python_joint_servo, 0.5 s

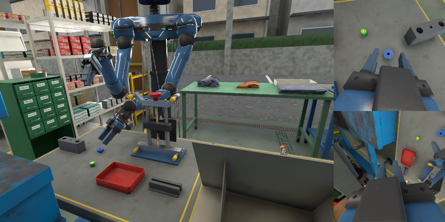R joints 5 30 125 0 -108 90, 621 -264 1122, 73 -6 -68, -68 6 -73, 22. L joints -41 27 62 11 -40 -14, 583 -251 805, 50 -58 -64, -76 -65 0, 56. Torso joints 633. Base. Camera 1414 147 1231, -95 -6 -31, -5 100 -4
right.servo_j([0.091, 0.526, 2.184, 0.007, -1.892, 1.570])
right.gripper.move(0.022)
left.servo_j([-0.710, 0.479, 1.074, 0.185, -0.695, -0.243])
left.gripper.move(0.056)
torso.move(0.633)
base.move(0.000, 0.000, 0.000)

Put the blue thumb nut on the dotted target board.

left.servo_j([-0.717, 0.570, 0.817, 0.225, -0.531, -0.291])
